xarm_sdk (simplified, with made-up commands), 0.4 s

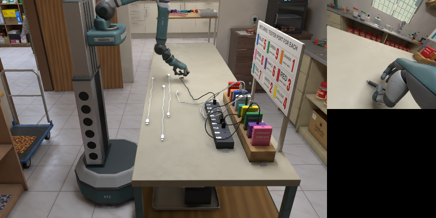R 510 26 25, 13 29 -95, 92 -40 0, 9, tips 18 29 106, 18 63 108, 6 43 74. Base. Camera 420 -1654 639, -2 89 -45, 100 1 -1
arm.set_servo_cartesian([510.5, 25.9, 25.2, -179.9, -18.7, 66.5])
arm.set_gripper_position(76)
arm.move_thumb(17.7, 29.4, 105.8)
arm.move_index(17.9, 62.7, 107.5)
arm.move_middle(6.3, 43.4, 73.9)
base.move(0.0, 0.0, 0.0)

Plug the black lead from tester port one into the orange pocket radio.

arm.set_servo_cartesian([515.9, 37.4, -6.1, -180.0, -16.6, 70.1])
arm.set_gripper_position(87)
arm.move_thumb(17.7, 29.1, 106.7)
arm.move_index(17.2, 64.6, 108.0)
arm.move_middle(6.0, 43.4, 74.7)
